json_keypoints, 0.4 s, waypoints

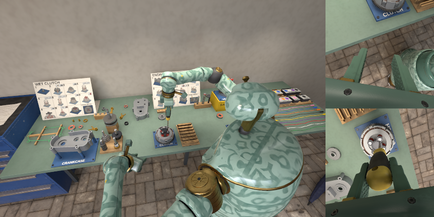R 467 5 277, 1 -1 -100, -72 69 -1, 32. L 403 274 174, 22 -63 -74, -94 -34 1, 42. Base. Camera 34 467 865, 54 -52 -67, -70 -71 -1
{"right": {"points": [466.3, 6.0, 397.1, 485.9, -12.9, 277.3, 448.2, 23.2, 276.8]}, "left": {"points": [376.3, 350.2, 262.9, 374.0, 263.6, 174.2, 432.6, 284.7, 173.9]}, "base": [0.0, 0.0, 0.000]}

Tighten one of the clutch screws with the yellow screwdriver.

{"right": {"points": [464.5, 6.8, 401.7, 486.4, 10.6, 281.9, 445.2, 0.9, 281.5]}, "left": {"points": [376.4, 350.1, 263.3, 374.2, 263.5, 174.6, 432.7, 284.7, 174.3]}, "base": [-0.1, -0.1, 0.000]}
